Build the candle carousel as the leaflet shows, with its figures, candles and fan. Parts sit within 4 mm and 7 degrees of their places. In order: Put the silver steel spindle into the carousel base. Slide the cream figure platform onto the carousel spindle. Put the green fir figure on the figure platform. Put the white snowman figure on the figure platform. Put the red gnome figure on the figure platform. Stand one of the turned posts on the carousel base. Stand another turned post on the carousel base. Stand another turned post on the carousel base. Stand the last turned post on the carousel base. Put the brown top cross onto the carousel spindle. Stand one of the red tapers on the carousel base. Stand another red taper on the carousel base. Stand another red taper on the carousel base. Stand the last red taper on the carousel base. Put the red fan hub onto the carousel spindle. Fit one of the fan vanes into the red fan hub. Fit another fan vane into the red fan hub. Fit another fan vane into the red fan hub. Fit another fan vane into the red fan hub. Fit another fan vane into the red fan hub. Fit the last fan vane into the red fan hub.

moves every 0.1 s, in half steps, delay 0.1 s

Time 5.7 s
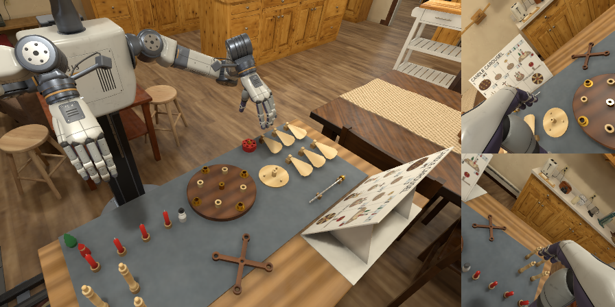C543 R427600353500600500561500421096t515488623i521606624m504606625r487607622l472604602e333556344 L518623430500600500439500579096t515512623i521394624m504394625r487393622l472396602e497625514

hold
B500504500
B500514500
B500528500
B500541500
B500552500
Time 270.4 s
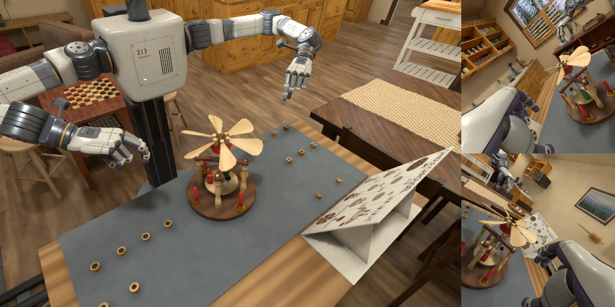C543 R436612362540591505591459510061t515509624i524584625m506585625r490540566l479539559e324593391 L549613449483591463537541583039t515491624i515416626m507456574r490459566l478461559e543586562

R475504477500492500500
hold
R500500500
hold
hold
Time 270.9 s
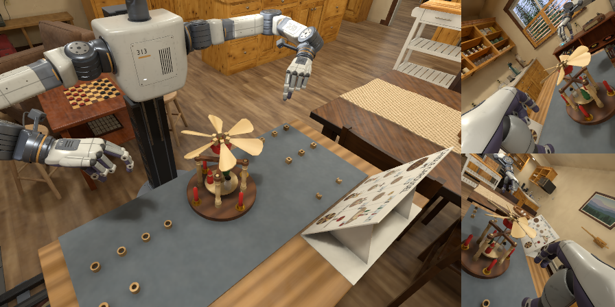C543 R430613356540591507590459516060t515509624i524584625m506584625r490540566l479539560e324593391 L549613449483591463537541583039t515491624i515416626m507456574r490459566l478461559e543586562

hold
hold
hold
hold
hold
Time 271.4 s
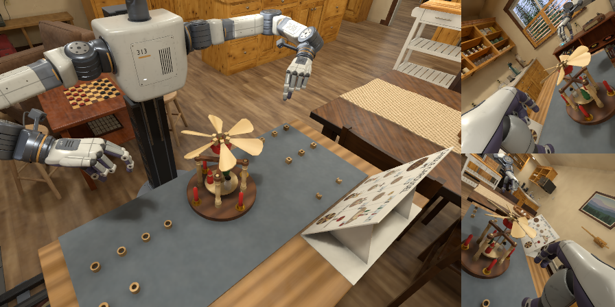C543 R430613356540591507590459516060t515509624i524584625m506584625r490540566l479539560e324593391 L549613449483591463537541583039t515491624i515416626m507456574r490459566l478461559e543586562

hold
hold
hold
hold
hold
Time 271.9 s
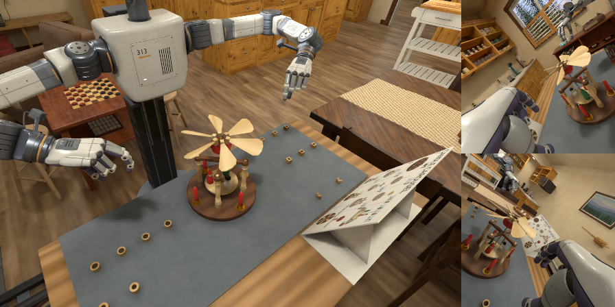C543 R430613356540591507590459516060t515509624i524584625m506584625r490540566l479539560e324593391 L549613449483591463537541583039t515491624i515416626m507456574r490459566l478461559e543586562

done
